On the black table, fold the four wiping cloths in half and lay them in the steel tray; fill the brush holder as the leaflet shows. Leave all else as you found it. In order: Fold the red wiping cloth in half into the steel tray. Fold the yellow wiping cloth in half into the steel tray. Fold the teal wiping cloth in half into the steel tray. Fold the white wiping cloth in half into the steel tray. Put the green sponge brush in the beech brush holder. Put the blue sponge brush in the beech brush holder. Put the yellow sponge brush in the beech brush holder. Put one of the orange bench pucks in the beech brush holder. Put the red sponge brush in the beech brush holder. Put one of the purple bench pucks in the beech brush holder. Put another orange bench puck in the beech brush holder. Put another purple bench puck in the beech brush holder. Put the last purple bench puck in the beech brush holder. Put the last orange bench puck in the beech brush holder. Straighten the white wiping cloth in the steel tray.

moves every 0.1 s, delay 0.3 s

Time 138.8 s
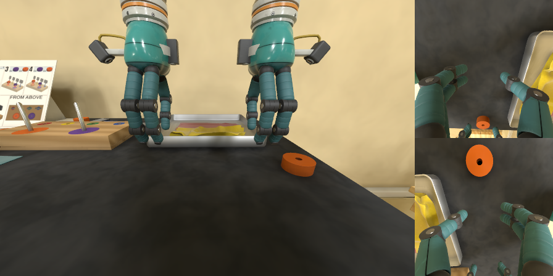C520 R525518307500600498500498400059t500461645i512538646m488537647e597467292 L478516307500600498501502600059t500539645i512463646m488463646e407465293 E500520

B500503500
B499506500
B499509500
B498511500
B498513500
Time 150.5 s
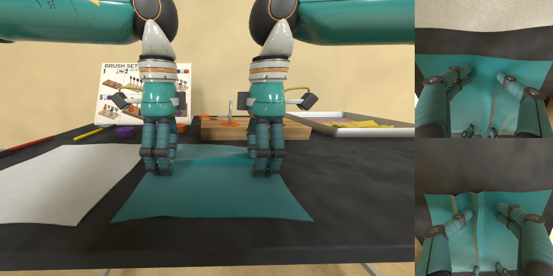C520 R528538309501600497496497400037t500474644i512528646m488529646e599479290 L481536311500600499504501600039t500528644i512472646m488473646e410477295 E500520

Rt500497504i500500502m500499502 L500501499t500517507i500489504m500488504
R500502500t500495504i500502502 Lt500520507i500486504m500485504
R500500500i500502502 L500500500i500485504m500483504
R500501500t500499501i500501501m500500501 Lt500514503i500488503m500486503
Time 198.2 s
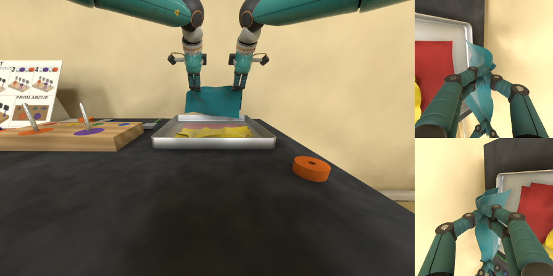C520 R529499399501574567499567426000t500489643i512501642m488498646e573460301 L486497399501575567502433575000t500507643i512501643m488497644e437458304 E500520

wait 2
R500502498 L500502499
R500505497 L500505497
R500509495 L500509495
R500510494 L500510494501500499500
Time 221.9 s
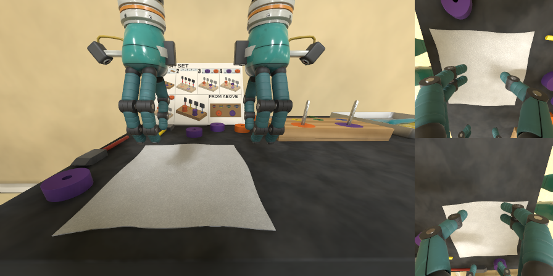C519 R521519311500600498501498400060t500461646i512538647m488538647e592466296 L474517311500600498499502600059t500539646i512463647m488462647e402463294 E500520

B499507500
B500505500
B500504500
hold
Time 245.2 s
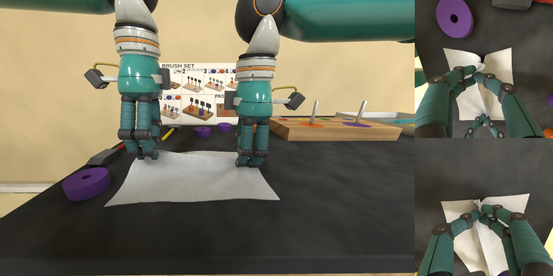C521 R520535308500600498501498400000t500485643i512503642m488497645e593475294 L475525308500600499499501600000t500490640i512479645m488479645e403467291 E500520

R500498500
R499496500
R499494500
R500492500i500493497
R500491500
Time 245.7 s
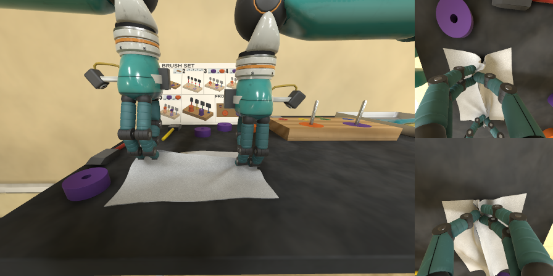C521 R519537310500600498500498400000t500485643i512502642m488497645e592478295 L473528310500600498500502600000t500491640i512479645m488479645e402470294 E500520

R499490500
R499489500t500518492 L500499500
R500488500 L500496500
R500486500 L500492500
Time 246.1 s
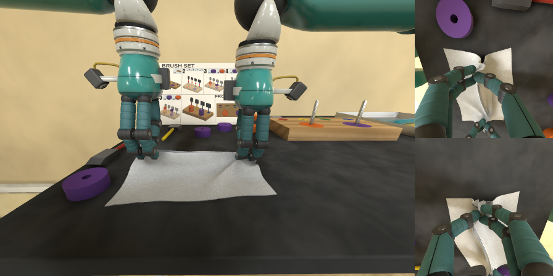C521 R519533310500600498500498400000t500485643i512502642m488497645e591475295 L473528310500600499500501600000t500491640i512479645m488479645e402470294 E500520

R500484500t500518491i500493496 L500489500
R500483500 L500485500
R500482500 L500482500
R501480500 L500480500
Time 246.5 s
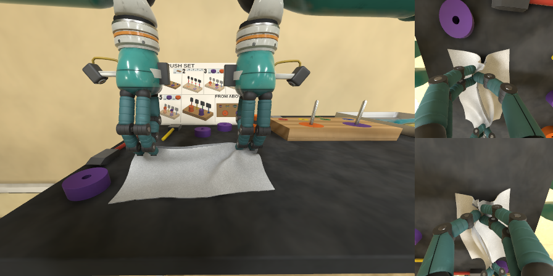C521 R519528310500600498500498400000t500486643i512502642m488498645e591473296 L473526310500600498500502600000t500490640i512479645m488479645e402469294 E500520

R501478499 L500478500
R500477500 L500477500
R500477500 L500477500
R500478500 L500477500
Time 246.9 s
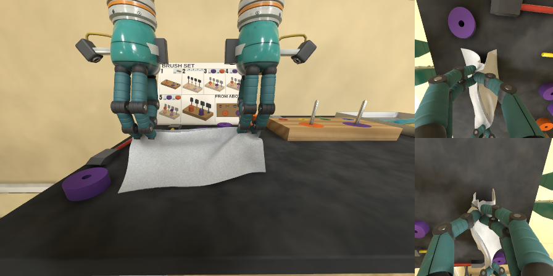C521 R519519310500600498500498400000t500486643i512502642m488498645e591469296 L473517310500600499500501600000t500491640i512479645m488480645e402465294 E500520

R500478500 L500478500
R500479500 L500479500
R500480500e498485499 L500480501
R500483500e500484498 L500483501
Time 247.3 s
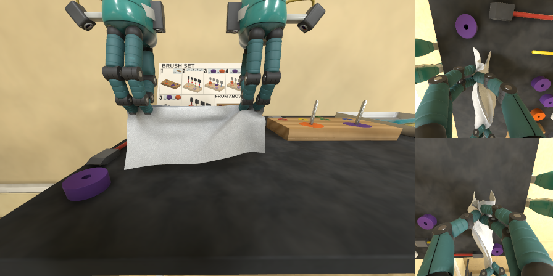C521 R519509310500600498500498400000t500486643i512502642m488498645e590464296 L473507309500600499501501600000t500491640i512479645m488479645e402460294 E500520

R500486500e500486498 L500486500
R500493500 L500492500
hold
R500500500
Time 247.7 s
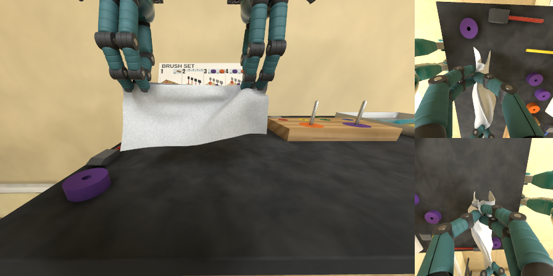C520 R519498308500600498501498400000t500486643i512502642m488498645e590454295 L474496308500600499500501600000t500490640i512479645m488479645e404452291 E500520

hold
hold
hold
hold
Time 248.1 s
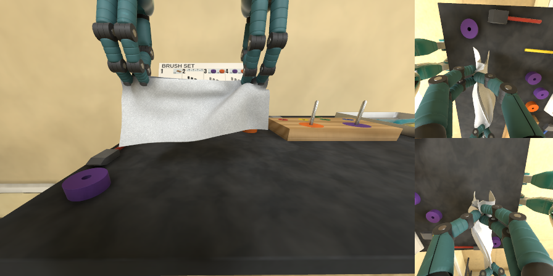C520 R519497308500600498501498400000t500486643i512502642m488498645e590453294 L474495308500600499500501600000t500491640i512479645m488480645e404452291 E500520

hold
hold
hold
hold
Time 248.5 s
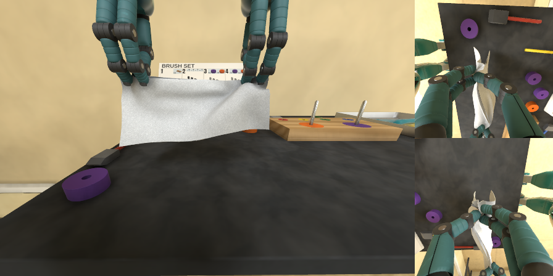C520 R519497308500600498501498400000t500486643i512502642m488498645e590453294 L474495308500600499500501600000t500490640i512479645m488479645e404452291 E500520

hold
B500498500
B500496500
B501494500
L501500500 B501493500
B501491500
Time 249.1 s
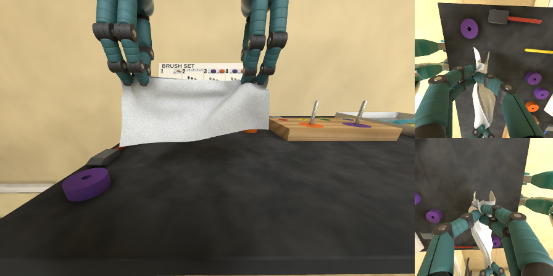C520 R519497308501600498501498400000t500486643i512502642m488498645e591453294 L474495308500600499500501600000t500491640i512479645m488480645e404452291 E500520

B501489500
B501488500
B501486500
B501484501
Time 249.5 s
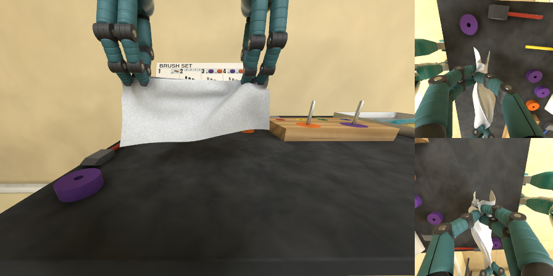C520 R521497309500600498501498400000t500486643i512502642m488498645e592453295 L476495309500600499500501600000t500491640i512479645m488479645e406452292 E500520

B502483501
B502482500
B502480500
B502479500
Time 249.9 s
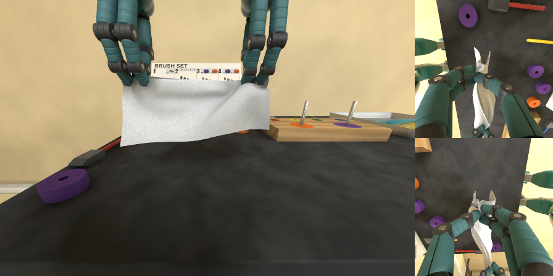C520 R517499310501600498502498400000t500486643i512502642m488498645e588455297 L471497309500600499499501600000t500490640i512479645m488479645e402454292 E500520

B502477500
B502475500
B502474501
B502473501
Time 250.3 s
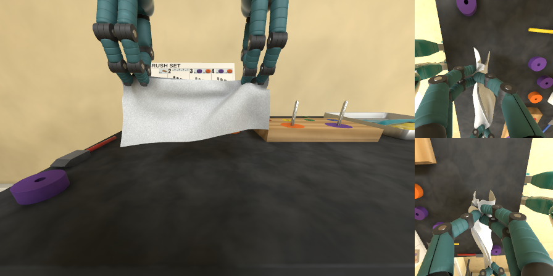C520 R523495309500600498501498400000t500486643i512502642m488498645e594452295 L477493309500600499500501600000t500491640i512479645m488480645e408450293 E500520

B503472500
B503471500
B503470500
B503468501
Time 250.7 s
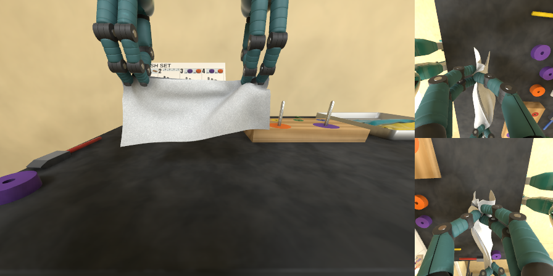C520 R520495314500600498501498400000t500486643i512502642m488498645e591452300 L474493314500600499500501600000t500491640i512479645m488479645e404450297 E500520

B503467501
B503466500
B503466500
B503465501
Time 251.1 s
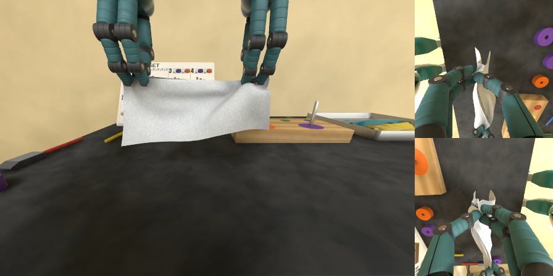C521 R521498309500600498501498400000t500486643i512502642m488498645e592455295 L475496309500600499500501600000t500490640i512479645m488479645e406453292 E500520

B503464501
B503463500
B504462500
B504461501
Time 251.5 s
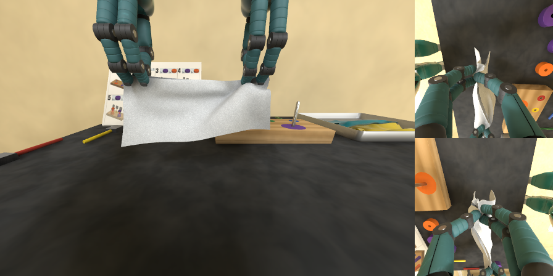C519 R521494312500600498501498400000t500486643i512502642m488498645e595451299 L476492312500600499500501600000t500491640i512479645m488480645e408449295 E500520

B504461501
B503461500
B503461500
B504460501
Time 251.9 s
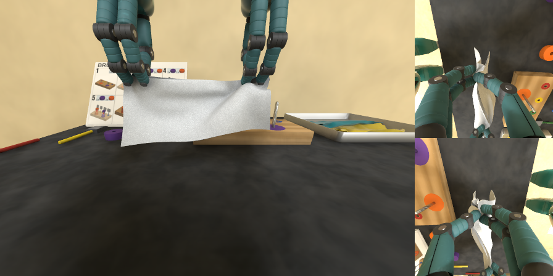C520 R522494309500600498502498400000t500486643i512502642m488498645e593450296 L476492308500600499498501600000t500490640i512479645m488479645e407449290 E500520

B504460501
B504460500
B504459500
B504459501
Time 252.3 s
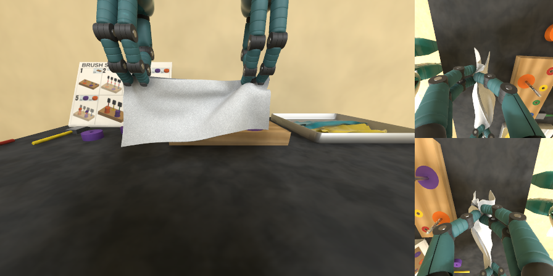C520 R524497311501600498504498400000t500486643i512502642m488498645e597453299 L478495309500600499497501600000t500491640i512479645m488480645e411452291 E500520

B503459501
B503460500
B504460500
B504460501
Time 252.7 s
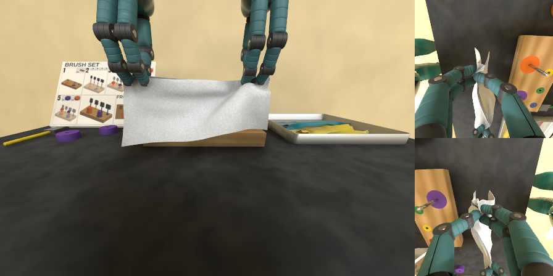C520 R522500309500600498501498400000t500486643i512502642m488498645e593456295 L477498308500600499500501600000t500491640i512479645m488479645e407455292 E500520

B504460501
B503461500
B503462500
B504462501
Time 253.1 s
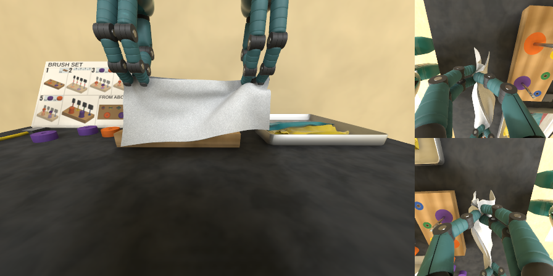C520 R520496311500600498501498400000t500486643i512502642m488498645e591452297 L475494311500600499499501600000t500490640i512479645m488479645e405451293 E500520

B504462501
B503463500
B503464500
B503465501
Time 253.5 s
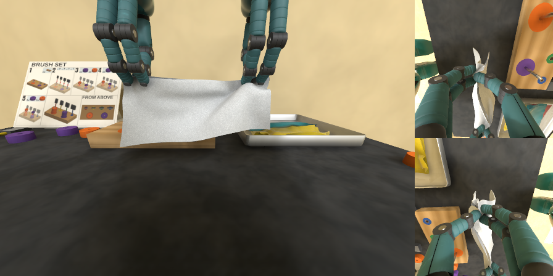C521 R524498311500600498501498400000t500486643i512502642m488498645e597455298 L479496311500600499500501600000t500491640i512479645m488480645e411453295 E500520

B503466501
B503466500
B503467500
B503468501
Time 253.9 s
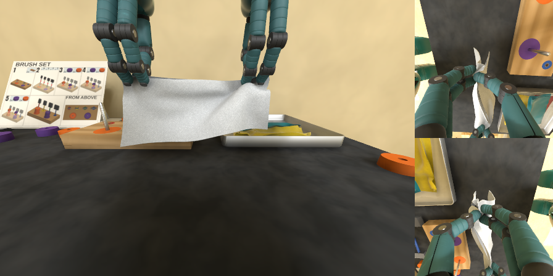C521 R520497309500600498501498400000t500486643i512502642m488498645e591454295 L475495308500600499500501600000t500491640i512479645m488479645e405452291 E500520

B503470501
B503471500
B503472500
B502473500
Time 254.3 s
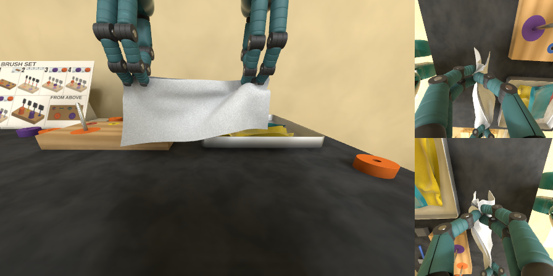C520 R520497310500600498500498400000t500486643i512502642m488498645e590453296 L474495310500600499500501600000t500490640i512479645m488479645e404452294 E500520

B502475500
B502476500
B502477501
B502479501
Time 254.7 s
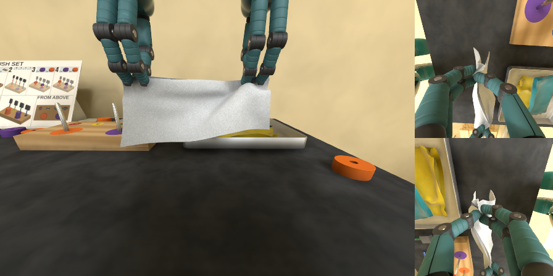C520 R526500310500600498499498400000t500486643i512502642m488498645e596456294 L480498310500600499501501600000t500491640i512479645m488480645e410455294 E500520

B502480500
B502482500
B502483500
B501485500
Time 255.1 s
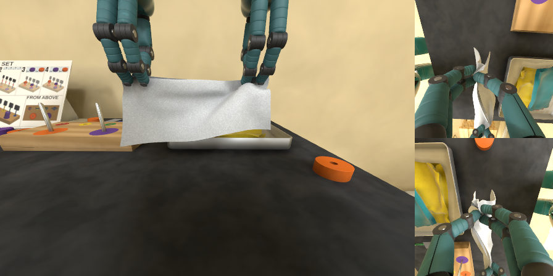C519 R519496309500600498500498400000t500486643i512502642m488498645e590452295 L474494309500600499501501600000t500491640i512479645m488479645e404451293 E500520

B501486500
B501488500
B501490500
B501492500
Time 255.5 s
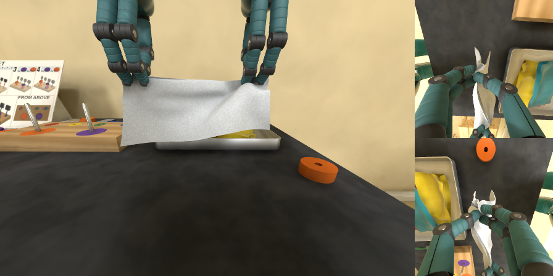C520 R519496309500600498500498400000t500486643i512502642m488498645e590452295 L474494309500600498500502600000t500490640i512479645m488479645e404451292 E500520

B501493501
B501494501
hold
B500498499
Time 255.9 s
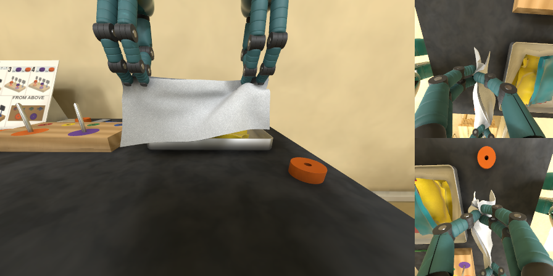C520 R523500309500600498500498400000t500486643i512502642m488498645e593457295 L477499309500600499501501600000t500491640i512479645m488480645e407455293 E500520

hold
hold
hold
hold
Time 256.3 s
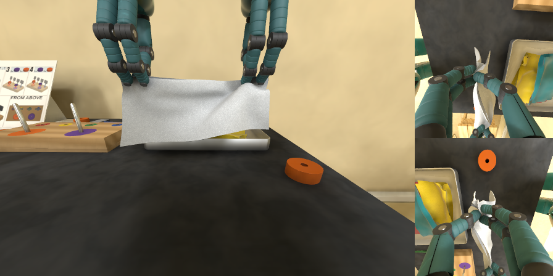C520 R519496308500600498501498400000t500486643i512502642m488498645e590453294 L474494307500600499500501600000t500490640i512479645m488479645e404451291 E500520

hold
hold
hold
hold
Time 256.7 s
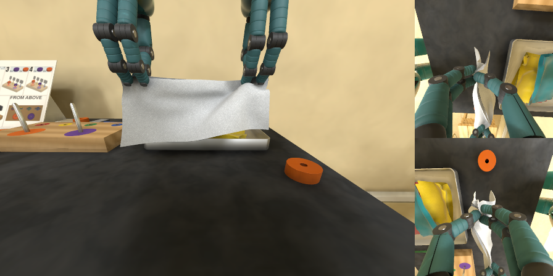C520 R519496308500600498501498400000t500486643i512502642m488498645e590453294 L474494307500600499500501600000t500491640i512479645m488480645e404451291 E500520

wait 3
R501500507501500500500 L501500507501500500500
R501500514503500500500 L501500514503500500500
R502500522505500500500 L502500523505500500500
R502499528506500500500 L503500529506500500500
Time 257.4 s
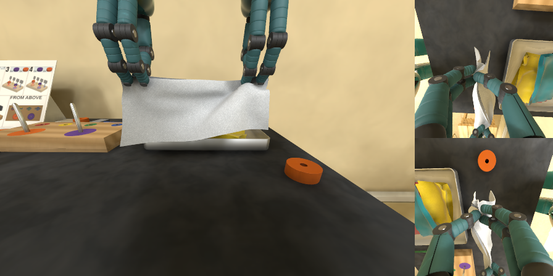C520 R519496308500600498501498400000t500486643i512502642m488498645e590453294 L474494307500600499500501600000t500490640i512479645m488479645e404451291 E500520

R502499531507501500500 L503500531507500500500
R502500532507501500500 L502500531507500500500
R502500531507500500500 L502500531507501500500
R502499531507500500500 L503500532507501500500
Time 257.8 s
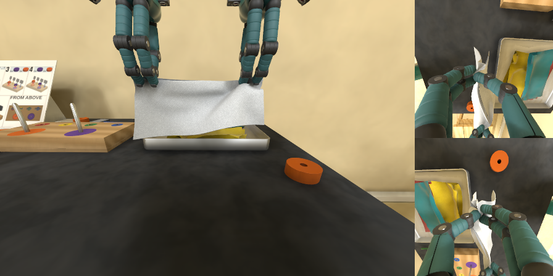C520 R520496317501600504501504400000t500486643i512502642m488498645e590453294 L475494317500600505500495600000t500491640i512479645m488479645e406452292 E500520

R503499531507500500500 L503499532507500500500
R503500531507500501500e497498501 L503500531507500500500
R503500531507500501500 L503500531507500500500
R502499531507501500500 L503500531507500500500
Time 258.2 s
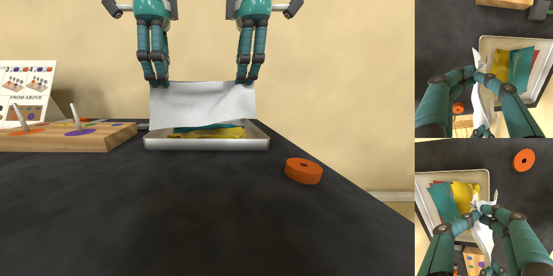C520 R521496331501599514500514401000t500486643i512502642m488498645e588453295 L476494331500599515501485599000t500491640i512479645m488479645e410452294 E500520

R502500530507501500500 L502500531507500500500
R502500530507500500500 L502501531507500500500
R502501531508500500500 L502501531507501500500
R502502531508500500500 L502502530508501500500
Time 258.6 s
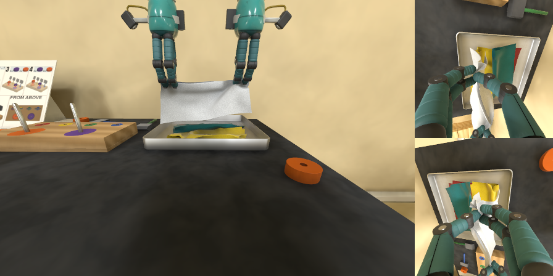C520 R522496345500597524499524403000t500486643i512502642m488498645e586453295 L477494345500597524500476597000t500490640i512479645m488479645e414452296 E500520

R501504530508500500500 L501503530508500500500
R501505529509500500500 L501505530508500500500
R500506529509500500500 L501506529509500500500
R500506528509500500500 L501506527509500500500
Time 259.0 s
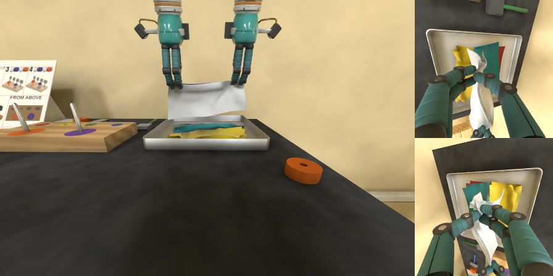C520 R523496359500594534499534406000t500486643i512502642m488498645e583454297 L478495359500594534501466594000t500491640i512479645m488480645e419454297 E500520

R500504523507500500500 L500505523508500500500
R500503516505500500500e496500501 L500504517506500500500
R500501508 L501502508
R500500502
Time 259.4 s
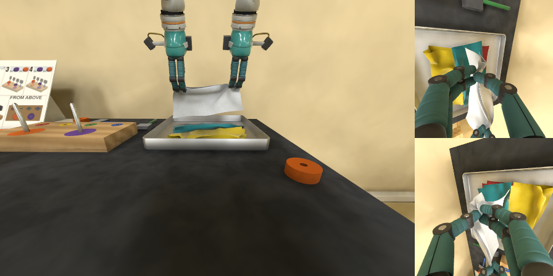C520 R524499372501589546499546411000t500486643i512502642m488498645e580457298 L478497372500589545501455589000t500491640i512479645m488479645e423456299 E500520

R500500500501500501500
R500500500
hold
hold
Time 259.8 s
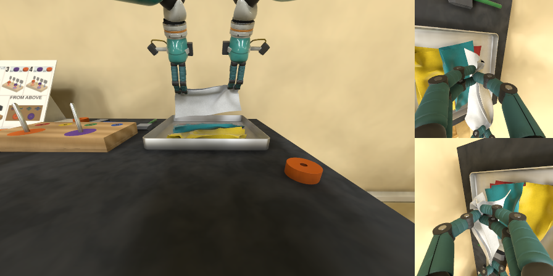C520 R524500376501587549500549413000t500486643i512501642m488498645e578457298 L478498377500587550501450587000t500490640i512479645m488479645e424457299 E500520

Lt500488492
hold
hold
hold
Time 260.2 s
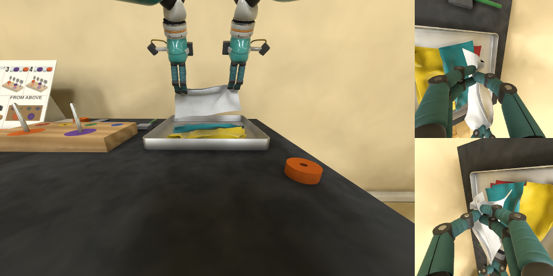C520 R524500377500587550499550413000t500486643i512501642m488498645e579457298 L478498377500587550501450587000t500491640i512479645m488480645e424457299 E500520

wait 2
R500503499 L500501499
R500506498 L500504498
R500509496 L499507496
R500510495 L499508495501500499500
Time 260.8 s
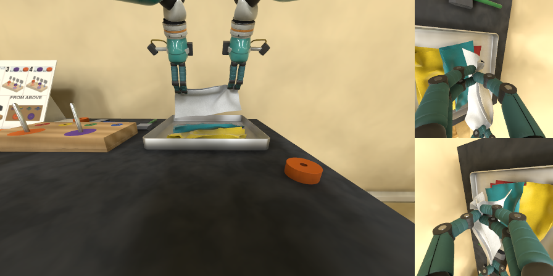C520 R524500376500587550499550413000t500486643i512501642m488498645e579457298 L478498377500587550501450587000t500490640i512478645m488479645e424457299 E500520

R500512495 L500508495
R500512495501500499500 L500508495
R500511495 L500508495
R500511494 L499509494
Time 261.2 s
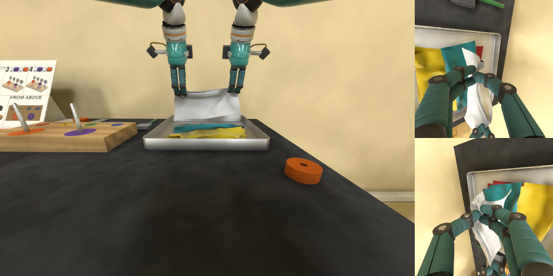C520 R524503375500587550499550413000t500486643i512501642m488498645e580459298 L478500375501586551501449586000t500491640i512479645m488479645e422458299 E500520

R500511494 L500509494
R500510493 L500509493
R500509492 L500508492501501500500
R500509491 L500508491
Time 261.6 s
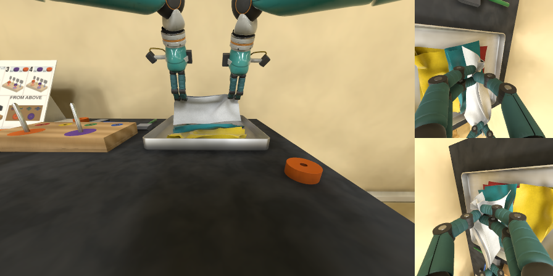C520 R524508372501586551500551414000t500486643i512501642m488498645e582461298 L478504373501586551500449586000t500490640i512479645m488479645e420460298 E500520

R500508491 L500508491
R500508491 L500508491
R500508490 L500508490e495499498
R500508490 L500508490
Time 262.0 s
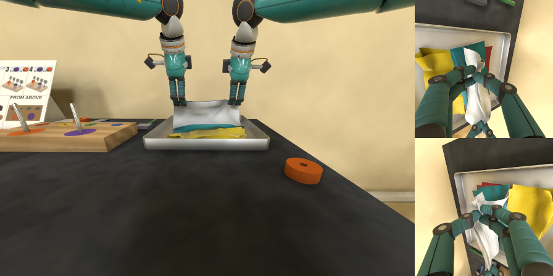C520 R524513369501586551500551414000t500486643i512501642m488498645e585464297 L478508369501586552501448586000t500490640i512478645m488479645e417462297 E500520

R500507490 L499507490
R500508490 L499508490
R500507490 L500508490
R500507490 L500508490
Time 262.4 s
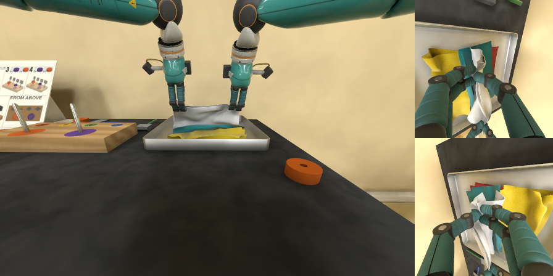C520 R524516365501586551500551414000t500486643i512501642m488498645e587465296 L478511365501586552501448586000t500491640i512479645m488479645e415463297 E500520

R500507490 L500508490499500500500
R500506490 L500507490
R500506490 L500508490
R500507490 L500508489
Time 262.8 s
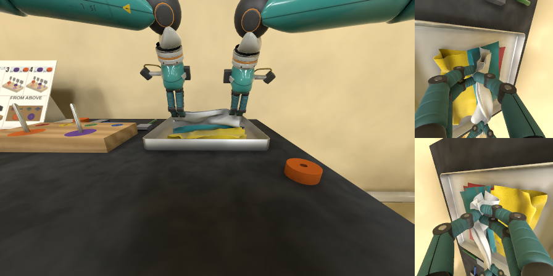C520 R524519360501586551499551414000t500486643i512501642m488498645e589467295 L478515361501586552501448586000t500490640i512479645m488479645e413464296 E500520

R500507490499500500500 L499508489499500500500
R500506490 L500507490
R500505489499500500500 L500507490499500500500
R500506489499500500500 L500507489
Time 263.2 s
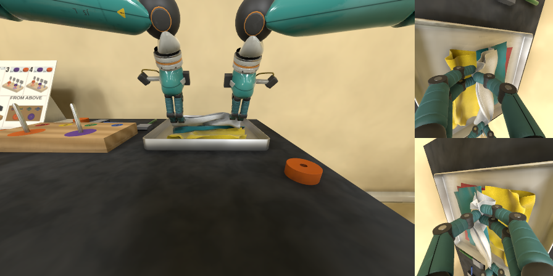C520 R523522355501586551500551414000t500486643i512501642m488498645e591468294 L478519356501586551501449586000t500490640i512478645m488479645e410466295 E500520

R500506490498500500500 L500506489499500500500
R500505490 L500506489498500500500
R500504489498500500500 L500506489498500500500
R500505489 L499505489498500500500
